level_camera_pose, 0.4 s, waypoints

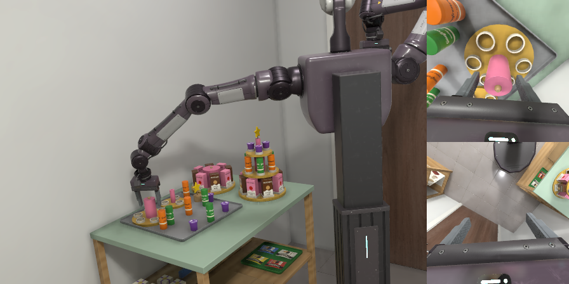R 678 208 1918, 0 100 0, -100 0 -1, 110. L -336 655 1741, 5 98 20, -98 0 21, 72. Base. Camera 730, -2 23 97, 99 10 0
R670552730500600500400500499110 L416664685505598520402500521072 B500500500

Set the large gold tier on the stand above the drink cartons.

L416665685504598521402500521040
